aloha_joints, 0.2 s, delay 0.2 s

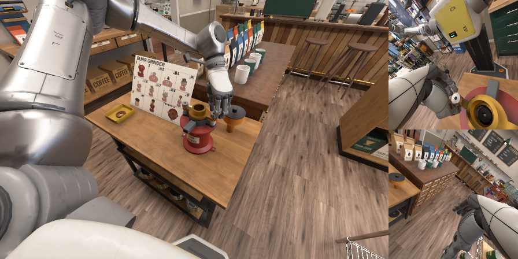R joints 16 106 31 109 -75 94 -150, 406 -389 444, 0 0 -100, 100 0 0, 104, tips 9 -10 133, 25 112 135, 7 113 135, -11 113 131. L joints 113 57 -123 91 -20 72 67, 533 138 221, 0 2 -100, 71 70 1, 28, tips 15 -28 135, 25 -73 135, 6 -73 135, -11 -43 71. Torso joints 646. Base. Head 25 45. Camera 128 33 546, 64 30 -71, 42 -91 0
[1.981, 1.001, -2.144, 1.592, -0.346, 1.263, 1.174, 0.27, 0.015, -0.028, 0.135, 0.025, -0.073, 0.135, 0.006, -0.073, 0.135, -0.011, -0.043, 0.071, 0.283, 1.855, 0.536, 1.895, -1.308, 1.639, -2.613, 1.00, 0.009, -0.010, 0.133, 0.025, 0.112, 0.135, 0.007, 0.113, 0.135, -0.011, 0.113, 0.131, 0.646, 0.000, 0.000, 0.000, 0.433, 0.791]

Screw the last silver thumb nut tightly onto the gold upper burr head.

[2.065, 1.228, -2.223, 1.905, -0.431, 0.637, 1.943, 0.27, 0.015, -0.028, 0.135, 0.025, -0.073, 0.135, 0.006, -0.073, 0.135, -0.011, -0.043, 0.071, 0.281, 1.855, 0.535, 1.894, -1.310, 1.637, -2.615, 1.00, 0.009, -0.010, 0.133, 0.025, 0.112, 0.135, 0.007, 0.113, 0.135, -0.011, 0.113, 0.131, 0.646, 0.000, 0.000, 0.000, 0.433, 0.791]
